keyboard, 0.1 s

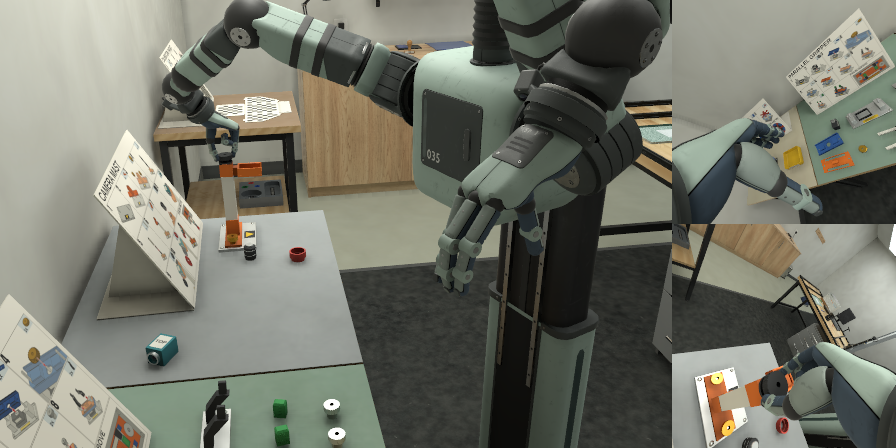R -273 494 1473, 0 100 0, 81 0 58, 18, tips 13 18 104, 13 58 105, 6 38 53, -8 36 47. L 125 268 502, 0 100 0, 87 0 49, 81, tips 13 10 103, 18 -89 104, 3 -89 105, -11 -90 102. Base. Camera 710, -1 42 91, 100 3 0

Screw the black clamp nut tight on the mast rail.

R> e11 x15
